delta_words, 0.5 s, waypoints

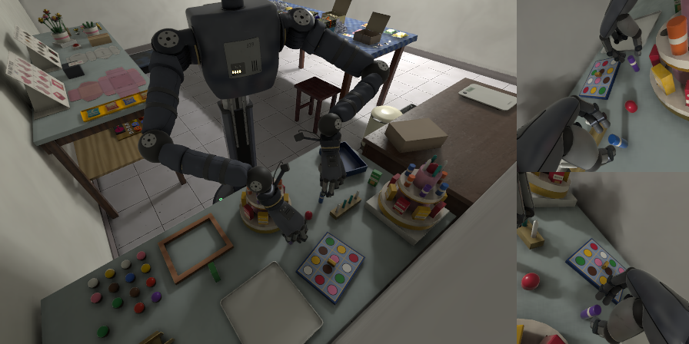R 69 672 371, 0 100 0, 79 0 -61, 26, tips 14 26 124, 24 67 125, 6 67 125, -10 40 66, -22 39 60. L 197 660 533, 0 100 0, -4 0 100, 27, tips 15 -26 125, 24 -68 125, 6 -68 125, -10 -40 66, -21 -39 59. Base. Camera 740, -4 73 69, 100 5 0

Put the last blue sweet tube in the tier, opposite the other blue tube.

R down 14 close 16t501509500i500493500m500490500r500500500l500500500 L near 1 open 1t500499500i500500500m500500500r500500500l500500499 B500500500
